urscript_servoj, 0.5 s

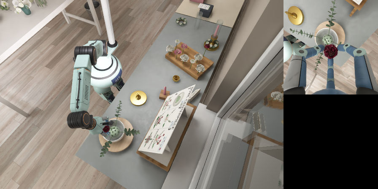R joints 58 42 55 17 89 28, 369 -469 303, 10 24 -97, 6 -97 -23, 40, tips 0 -28 146, 25 14 146, -24 13 146. Torso joints 303. Base. Camera 760 -616 1236, -30 40 -87, 87 49 -7
servoj([1.0053, 0.7305, 0.9611, 0.2982, 1.5489, 0.4860])
rq_move(183)
set_thumb([0.000, -0.028, 0.146])
set_index([0.025, 0.014, 0.146])
set_middle([-0.024, 0.013, 0.146])
set_torso([0.303])
set_base([0.000, 0.000, 0.0000])

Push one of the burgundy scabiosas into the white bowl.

servoj([1.0367, 0.8063, 0.8523, 0.2925, 1.5842, 0.4652])
rq_move(209)
set_thumb([0.000, -0.020, 0.143])
set_index([0.015, 0.006, 0.141])
set_middle([-0.016, 0.008, 0.143])
